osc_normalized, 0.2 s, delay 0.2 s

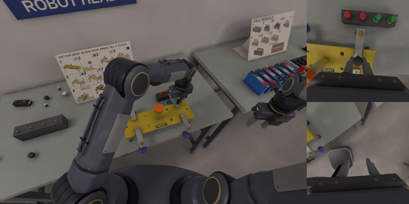R 325 -421 1068, 0 0 -100, -10 -100 0, 50. L 502 -121 980, 0 0 -100, 36 -93 0, 26. Base. Head 1 54. Camera 46 0 1594, 59 2 -81, 3 -100 0

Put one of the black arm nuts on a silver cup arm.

[0.000, 0.000, 0.000, 0.000, 0.000, 0.000, 0.09, 0.003, 0.000, -0.031, 0.000, 0.000, 0.000, 1.00, 0.000, 0.000, 0.000, 0.000, 0.000]
